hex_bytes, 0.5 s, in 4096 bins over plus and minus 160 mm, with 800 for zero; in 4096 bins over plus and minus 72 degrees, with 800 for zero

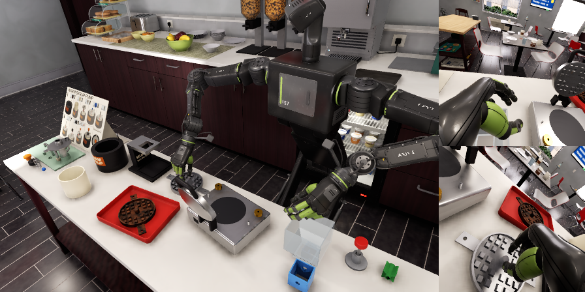R -206 775 973, 0 100 -1, -58 -1 -81, 10, tips 15 29 125, 15 65 126, 6 43 75, -10 40 66, -22 39 60. L 164 625 614, -66 68 32, 44 0 90, 35, tips 15 -22 124, 24 -71 126, 6 -72 126, -10 -40 66, -22 -39 60. Base. Camera 1626, -4 54 84, 100 8 0

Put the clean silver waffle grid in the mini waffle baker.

7CB7F68878057F37F2DE8800800800800800800800800800800800800800800800800800800800800800A3B800800800800800800800800800800800800800800800800800800
